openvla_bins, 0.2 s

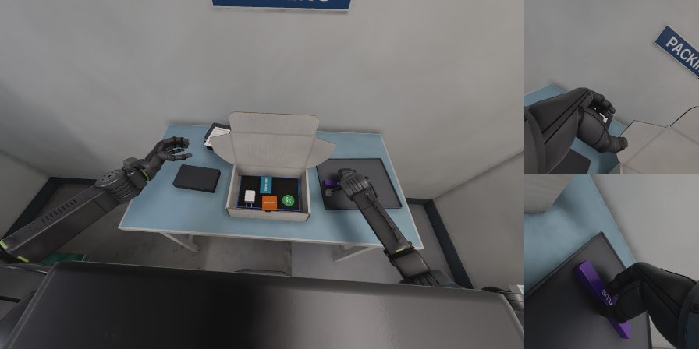R 328 36 758, 29 47 83, 5 -88 47, 16, tips 13 21 105, 19 50 106, 3 49 106, -11 47 103, -23 44 92. L -236 -81 575, 90 -16 40, 36 79 -50, 44, tips 12 -12 105, 18 -68 105, 3 -68 105, -10 -69 102, -24 -70 92. Base. Head 4 58. Camera 680, 0 -53 -85

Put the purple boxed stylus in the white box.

125 120 112 128 121 117 5 128 128 128 128 128 128 128 128 128 128 128 128 128 128 128 128 128 128 128 128 128 138 128 128 128 128 128 128 128 128 128 128 128 128 128 128 128 128 128 128 128 128
